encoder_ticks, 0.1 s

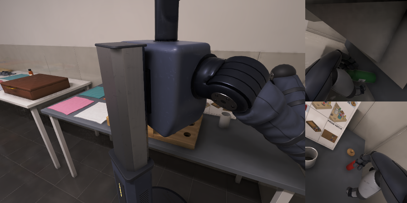R joints 37 37 -27 119 42 -92 25, 524 -188 188, 0 0 -100, 95 30 0, 54, tips 15 12 124, 24 82 126, 7 81 126, -10 41 66, -22 39 60. L joints 51 34 -23 36 92 -73 -115, 680 362 58, 45 -12 -88, -11 98 -19, 49, tips 15 -15 124, 21 -79 125, 4 -79 125, -13 -80 122, -27 -81 109. Torso joints 717. Base. Camera -282 -368 534, 54 72 -43, 80 -61 -2
2465,2473,1735,3399,2525,1001,2330,54,15,12,124,24,82,126,7,81,126,-10,41,66,-22,39,60,2630,2430,1785,2462,3097,1213,740,49,15,-15,124,21,-79,125,4,-79,125,-13,-80,122,-27,-81,109,717,0,0,2048

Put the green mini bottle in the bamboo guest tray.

2465,2473,1735,3399,2525,1001,2331,54,15,12,124,24,82,126,7,81,126,-10,41,66,-21,39,60,2630,2430,1785,2463,3097,1213,740,39,15,-19,124,21,-74,125,4,-74,125,-13,-75,122,-27,-77,109,717,0,0,2048
